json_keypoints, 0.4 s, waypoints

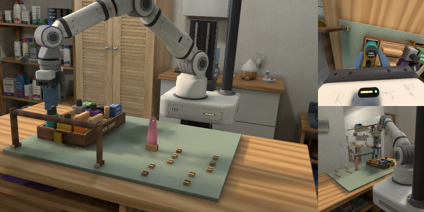R 641 -347 132, 1 0 -100, -97 -23 -1, 43. Base. Camera 1525 320 440, -92 -30 -27, -32 95 5
{"arm": {"points": [640.0, -347.4, 251.9, 671.4, -340.3, 132.0, 609.8, -354.7, 131.7]}, "base": [0.0, 0.0, 0.000]}

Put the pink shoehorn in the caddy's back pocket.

{"arm": {"points": [631.9, -283.0, 301.1, 654.9, -278.9, 181.2, 610.5, -287.3, 180.9]}}
